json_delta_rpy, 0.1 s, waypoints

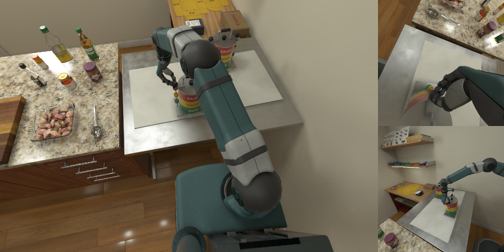R 630 205 239, -22 -56 -80, 28 74 -61, 10, tips 16 37 123, 23 61 125, 7 63 126. Base. Head -4 62. Camera 4 170 934, 46 -4 -88, -7 -100 0

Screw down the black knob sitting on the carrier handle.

{"arm": {"position": {"x": 3.5, "y": -6.3, "z": 0.0}, "rotation": {"roll": 0.1, "pitch": -0.3, "yaw": -30.0}, "grip": 0.06, "thumb": {"thumb_x": -0.1, "thumb_y": 0.3, "thumb_z": -0.1}, "index": {"index_x": 0.2, "index_y": -1.1, "index_z": 0.1}, "middle": {"middle_x": -0.3, "middle_y": -5.0, "middle_z": -1.8}}, "head": {"pan": 0.8, "tilt": -0.8}}
